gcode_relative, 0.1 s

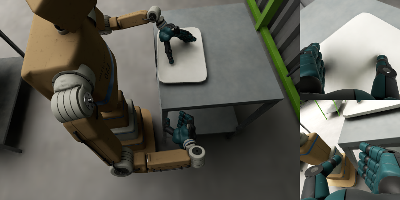R 387 -182 956, -19 83 -52, 96 5 -28, 52, tips 0 -40 180, 43 37 183, 14 37 183, -14 37 183, -43 37 183. L 495 262 1013, 54 -44 -72, -73 -67 -13, 156, tips 0 97 180, 43 -96 182, 14 -96 182, -14 -96 182, -43 -96 182. Camera 275 -513 1951, -1 43 -90, 99 -12 -7

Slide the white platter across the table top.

T1 G91 G1 X0.0 Y0.0 Z0.0 A0.0 B0.0 C0.0 S51.4
T2 G91 G1 X-14.9 Y-10.8 Z0.1 A-0.2 B-1.0 C0.9 S152.5
T2 M100 (little) 0.0 1.0 0.0
